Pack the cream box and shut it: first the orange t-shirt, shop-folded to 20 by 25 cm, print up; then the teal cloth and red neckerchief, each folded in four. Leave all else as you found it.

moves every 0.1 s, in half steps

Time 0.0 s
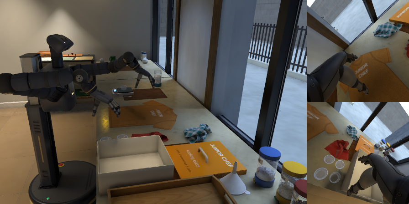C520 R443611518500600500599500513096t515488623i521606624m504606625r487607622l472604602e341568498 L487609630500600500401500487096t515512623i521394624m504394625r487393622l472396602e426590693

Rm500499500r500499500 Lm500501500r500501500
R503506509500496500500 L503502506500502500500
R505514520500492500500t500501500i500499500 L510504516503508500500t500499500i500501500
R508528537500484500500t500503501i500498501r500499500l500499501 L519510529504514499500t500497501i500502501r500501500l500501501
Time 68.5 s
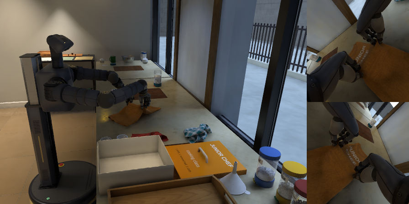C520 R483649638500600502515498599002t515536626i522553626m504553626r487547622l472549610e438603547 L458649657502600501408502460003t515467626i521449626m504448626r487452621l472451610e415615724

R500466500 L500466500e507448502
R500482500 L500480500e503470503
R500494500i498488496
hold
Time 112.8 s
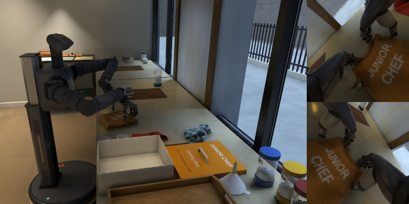C520 R460658614499600499549501587064t515507625i521586625m504586625r487587622l472589609e422602518 L440657643498600500401498485064t515492625i521414626m504414626r488413621l472411609e419587717

R493514496 L493516496
R493516496 L494516497
R494516497 L494514497
R494514497 L494514497
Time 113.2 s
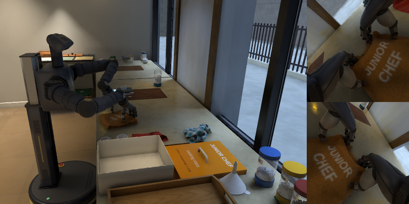C520 R459661613499600499549501587064t515507625i521586625m504586625r487587622l472589609e421604517 L439661642498600500401498485064t515492625i521414626m504414626r488413621l472411609e420589716

R497512497e500494500 L494512497
R497510497e500496500 L497510497e503500494
R499506499499500499500 L499508499
hold
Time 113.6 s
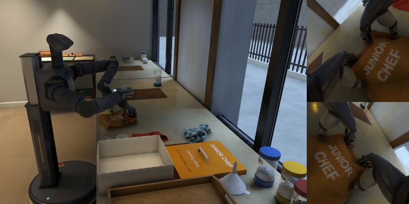C520 R458663612499600499549502587064t515507625i521586625m504586625r487587622l472589609e421603517 L439663641498600500401498485064t515492625i521414626m504414626r488413621l472411609e420590715

hold
hold
R500502500 L500502500
R500504500 L500504500
R500506500 L500508500
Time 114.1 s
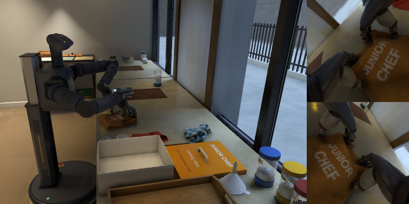C520 R458663612500600498549502587064t515507625i521586625m504586625r487587622l472589609e421604517 L438663641498600500401498485064t515492625i521414626m504414626r488413621l472411609e421590715

R500506500 L500508500
R500506500 L500508500m501499500
R500506500i500501500m501500500 L500508500
R500506500 L500506500500500500500m501499500
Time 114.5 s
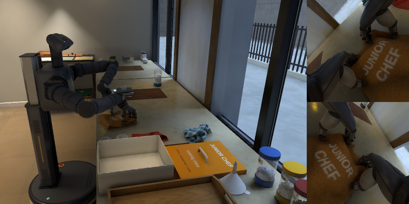C520 R458664612500600498549501587064t515507625i521586625m504586625r487587622l472589609e421604517 L439665641499600500401499485064t515492625i521414625m504414625r488413621l472411609e421591714

R500506500
R500506500 Lt500501500m500499500
R500506500t501499499 L499506501
R500508500i499501500 L500508500t500501499
hold
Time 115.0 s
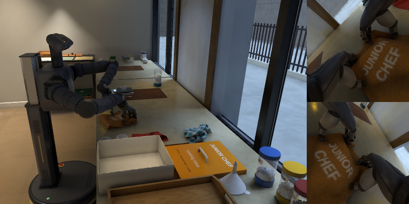C520 R458665612500600499549501587065t515507624i521586625m504586625r487587622l472589609e421604517 L439665641499600500401499485064t515493624i521414625m504414625r488413621l472411609e421592714

hold
Rm500501501
Rt500500501
hold
Lt500500501m501498501
Ri500501501m500502501
L499508501i501499500
R500510497t501500500i501501500 Lm500499501
L500510500
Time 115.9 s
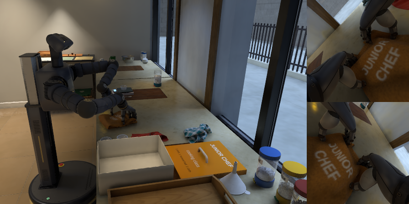C520 R458665612500600499549501587065t515507625i521586626m504587626r487587622l472589609e421604517 L438665641500600500401500485065t515493625i521413625m504413625r488413621l472411609e421592714

Rt500504500i500498500m500495500r500495500l500497500 Lt500496500i500505500m500505500r500505500l500505500
R500508500t500505500i500496500
Rm500495500r500495500l500497500 Li500505500m500505500r500505500l500505500
R499510499t500505500i500496500m500495500r500495500l500496500 L499510501t500496500i500505500m500505500r500505500l500504500
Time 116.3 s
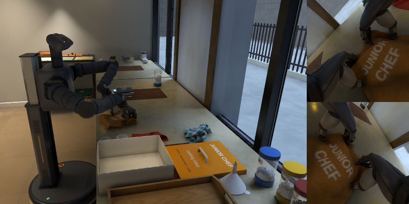C520 R458665613500600499549501587060t515509624i521584626m504583625r487582622l472586609e421604517 L439665641500600500401500485060t515491625i521416625m504416625r488417621l472416609e421592714

Ri500496500m500495500r500495500l500496500 Lt500496500i500505500m500505500r500505500l500505500
Rt500505500i500496500m500495500r500495500l500496500 Lt500496500i500505500r500505500
Ri500495500m500495500r500495500l500497500 L499512501t500496500i500505500m500504501r500505500l500504500
Rt500505500i500495500m500495500r500495500l500496500 Lt500496500i500505500m500504501r500505500l500505500
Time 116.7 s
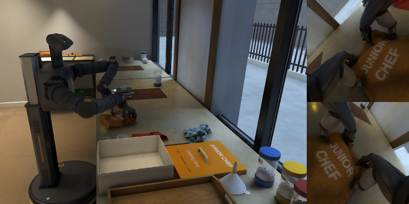C520 R458665613500600499549501587054t515511624i521581626m504579625r487576622l472581610e421604517 L439665641500600500401500485054t515488625i521419625m504420625r488423621l472421609e421592714

Ri500495500m500495500r500495500 L499510501t500496500i500505500m500504501r500505500
Rt500505500i500495500m500495500r500494500l500497500 Lt500495500i500505500m500505500r500505500l500505500
Rt500505500i500495500m500495500r500494500l500496500 Lt500495500i500505500m500505500r500505500l500505500
Rt500505500i500494500m500495500r500494500 Lt500495500i500505500m500505500r500505500l500505500
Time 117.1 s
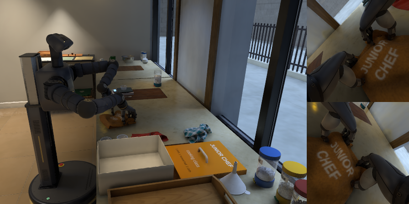C520 R458665613500600499549501587047t515514625i521577626m504575625r487570622l472577610e421604517 L439665641500600500401500485046t515485625i521423625m504424625r488428621l472428609e421592714

Rt500505500i500494500m500495500r500494500l500496500 Lt500495500i500505500m500505500r500505500l501505500
Rt500506500i500494500m500495500r500494500l500496500 Lt500494500i500505500m500505500r500505500l501505500
Rt500506500i500494500m500495500r500494500l500496500 Lt500494500i500505500r500505500l500505500
Rt500506500i500493500m500495500r500494500l500496500 Lt500494500i499505500m500504501r500505500l500505500
